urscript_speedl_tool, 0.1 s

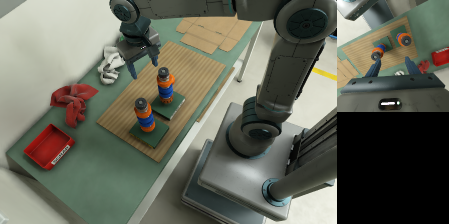R -105 537 459, 0 100 0, -79 0 -61, 68. Base. Camera 1693, -5 87 49, 100 6 0

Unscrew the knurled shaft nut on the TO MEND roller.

speedl(in_tool([-0.056, -0.159, 0.131, 0.01, 0.00, 0.64]), a=5)
rq_move(118)
set_base([0.000, 0.000, 0.00])
